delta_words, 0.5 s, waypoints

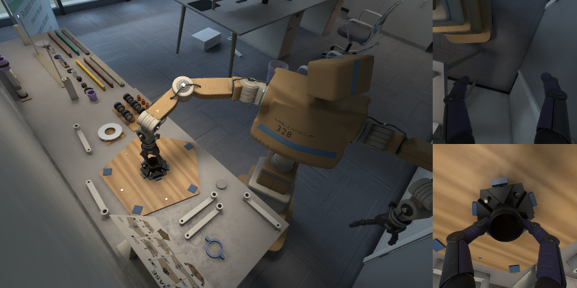R -232 1003 694, 1 100 -1, 93 -2 -36, 51, tips 0 -33 146, 0 34 146. L 699 883 322, 0 100 0, 90 0 -43, 126, tips 0 75 146, 0 -74 147. Base. Camera 1067, 7 76 64, 100 -9 0

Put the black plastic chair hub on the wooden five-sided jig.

R down 3 tipaway 0 open 7t500495500i500505500 L right 0i500500500
